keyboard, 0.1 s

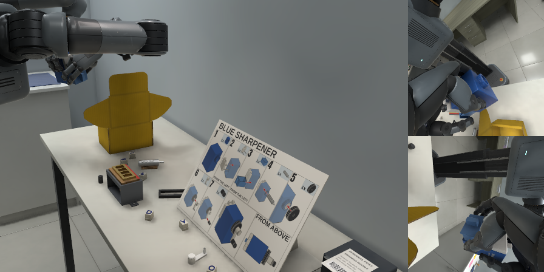R -444 336 1382, -55 68 49, -52 18 -84, 70, tips 17 3 123, 27 90 125, 6 90 125, -13 41 66. L -504 306 1420, 15 98 10, 55 -17 82, 51, tips 17 -15 124, 27 -82 125, 6 -82 125, -16 -83 121. Base. Camera 661, 1 37 93, 100 -3 0

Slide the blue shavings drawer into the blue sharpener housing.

R> d4 s3 L> x14
